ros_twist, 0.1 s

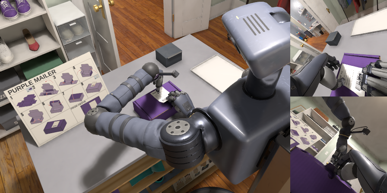R 467 3 93, 90 7 -42, 41 12 90, 0, tips 15 41 123, 21 53 125, 4 52 125, -13 50 121, -27 50 109. L 546 10 113, 0 0 -100, -77 63 0, 36, tips 15 -21 124, 21 -72 126, 4 -72 125, -12 -73 121, -27 -75 110. Base. Camera -218 448 988, 62 -29 -73, -50 -86 -8

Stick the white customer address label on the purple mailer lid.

right_twist: {linear: {x: 0.000, y: 0.000, z: 0.000}, angular: {x: 0.00, y: 0.00, z: 0.00}}
right_gripper: {position: 0.000}
right_thumb: {thumb_x: 0.000, thumb_y: 0.000, thumb_z: 0.000}
right_index: {index_x: 0.000, index_y: 0.000, index_z: 0.000}
right_middle: {middle_x: 0.000, middle_y: 0.000, middle_z: 0.000}
right_ring: {ring_x: 0.000, ring_y: 0.000, ring_z: 0.000}
right_little: {little_x: 0.000, little_y: 0.000, little_z: 0.000}
left_twist: {linear: {x: 0.000, y: 0.000, z: 0.000}, angular: {x: 0.00, y: 0.00, z: 0.00}}
left_gripper: {position: 0.036}
left_thumb: {thumb_x: 0.000, thumb_y: 0.000, thumb_z: 0.000}
left_index: {index_x: 0.000, index_y: 0.000, index_z: 0.000}
left_middle: {middle_x: 0.000, middle_y: 0.000, middle_z: 0.000}
left_ring: {ring_x: 0.000, ring_y: 0.000, ring_z: 0.000}
left_little: {little_x: 0.000, little_y: 0.000, little_z: 0.000}
cmd_vel: {linear: {x: 0.000, y: 0.000}, angular: {z: 0.00}}
